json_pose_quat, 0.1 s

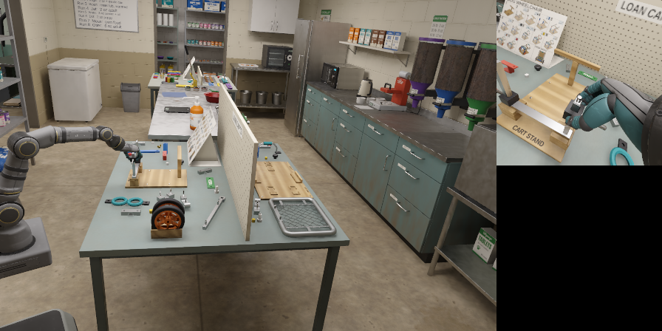R 595 135 157, 21 44 -87, 91 -40 2, 23, tips 13 20 105, 18 56 105, 4 56 106. Base. Camera 100 -1481 831, 55 74 -38, 82 -56 8
{"arm": {"position": [0.595, 0.135, 0.157], "rotation": [0.128, -0.810, -0.530, -0.216], "gripper": 0.023, "thumb": [0.013, 0.020, 0.105], "index": [0.018, 0.056, 0.105], "middle": [0.004, 0.056, 0.106]}, "base": [0.000, 0.000, 0.000]}

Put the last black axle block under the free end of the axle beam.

{"arm": {"position": [0.595, 0.135, 0.128], "gripper": 0.008, "thumb": [0.014, 0.035, 0.101], "index": [0.017, 0.046, 0.102], "middle": [0.004, 0.051, 0.104]}}
